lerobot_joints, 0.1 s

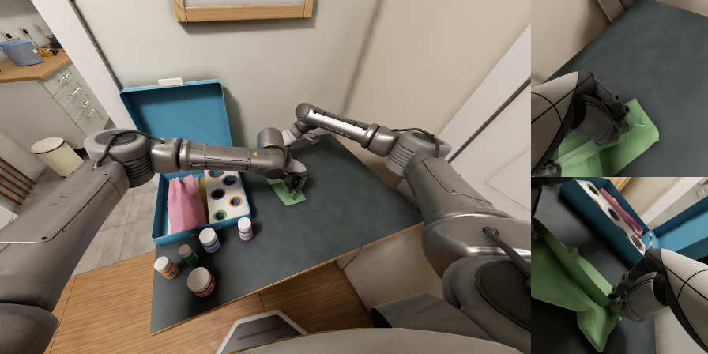R joints 62 50 -57 80 113 -62 -71, 711 -180 40, 16 13 -98, -14 98 11, 0, tips 17 43 134, 26 53 135, 6 52 136, -11 51 132. L joints 84 18 -85 96 73 -49 18, 538 -203 40, -2 11 -99, -14 98 11, 0, tips 18 -45 133, 30 -54 135, 7 -55 135, -12 -52 132. Torso joints 707. Base. Head -12 46. Camera 136 -19 556, 68 -14 -72, -20 -98 0
{"right_j1.pos": 62.2, "right_j2.pos": 49.9, "right_j3.pos": -56.9, "right_j4.pos": 79.9, "right_j5.pos": 112.6, "right_j6.pos": -62.2, "right_j7.pos": -70.6, "right_grip.pos": 0, "right_thumb_x.pos": 17.4, "right_thumb_y.pos": 43.5, "right_thumb_z.pos": 133.7, "right_index_x.pos": 25.9, "right_index_y.pos": 53.3, "right_index_z.pos": 135.5, "right_middle_x.pos": 5.9, "right_middle_y.pos": 51.5, "right_middle_z.pos": 135.5, "right_ring_x.pos": -11.2, "right_ring_y.pos": 50.8, "right_ring_z.pos": 131.5, "left_j1.pos": 83.6, "left_j2.pos": 17.6, "left_j3.pos": -84.7, "left_j4.pos": 96.4, "left_j5.pos": 73.1, "left_j6.pos": -49.2, "left_j7.pos": 18.1, "left_grip.pos": 0, "left_thumb_x.pos": 17.8, "left_thumb_y.pos": -45.3, "left_thumb_z.pos": 132.6, "left_index_x.pos": 30.1, "left_index_y.pos": -54.4, "left_index_z.pos": 134.9, "left_middle_x.pos": 6.7, "left_middle_y.pos": -54.5, "left_middle_z.pos": 135.3, "left_ring_x.pos": -11.5, "left_ring_y.pos": -52.4, "left_ring_z.pos": 131.7, "t1.pos": 706.6, "forward.pos": 0.0, "left.pos": 0.0, "turn_left.pos": 0.0, "pan.pos": -11.6, "tilt.pos": 45.8}

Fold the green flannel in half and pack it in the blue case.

{"right_j1.pos": 63.8, "right_j2.pos": 51.1, "right_j3.pos": -56.7, "right_j4.pos": 81.6, "right_j5.pos": 112.2, "right_j6.pos": -63.6, "right_j7.pos": -68.4, "right_grip.pos": 0, "right_thumb_x.pos": 21.4, "right_thumb_y.pos": 74.5, "right_thumb_z.pos": 118.7, "right_index_x.pos": 19.3, "right_index_y.pos": 33.7, "right_index_z.pos": 125.9, "right_middle_x.pos": 5.4, "right_middle_y.pos": 41.3, "right_middle_z.pos": 129.9, "right_ring_x.pos": -11.2, "right_ring_y.pos": 51.7, "right_ring_z.pos": 131.6, "left_j1.pos": 84.8, "left_j2.pos": 18.5, "left_j3.pos": -83.1, "left_j4.pos": 97.5, "left_j5.pos": 74.2, "left_j6.pos": -49.7, "left_j7.pos": 18.1, "left_grip.pos": 0, "left_thumb_x.pos": 20.8, "left_thumb_y.pos": -73.2, "left_thumb_z.pos": 118.6, "left_index_x.pos": 20.5, "left_index_y.pos": -38.4, "left_index_z.pos": 127.1, "left_middle_x.pos": 5.7, "left_middle_y.pos": -45.0, "left_middle_z.pos": 130.0, "left_ring_x.pos": -11.4, "left_ring_y.pos": -51.3, "left_ring_z.pos": 131.8, "t1.pos": 706.7, "forward.pos": 0.0, "left.pos": 0.0, "turn_left.pos": 0.0, "pan.pos": -11.6, "tilt.pos": 45.8}
